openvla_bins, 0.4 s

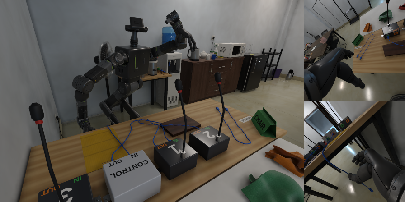R -348 232 989, 93 33 -13, -26 39 -89, 40, tips 15 20 124, 22 75 125, 4 74 125, -12 74 121, -27 77 109. L 217 -347 1021, 0 91 40, -81 -23 53, 96, tips 15 12 123, 21 -106 124, 4 -106 125, -13 -107 122, -28 -104 102. Base. Camera 1269, 0 -91 -40

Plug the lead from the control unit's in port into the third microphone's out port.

145 175 135 128 128 128 105 128 128 128 128 128 128 128 128 128 128 128 128 128 128 128 128 128 128 128 128 128 255 128 128 128 128 128 128 128 128 128 128 128 128 128 128 128 128 128 128
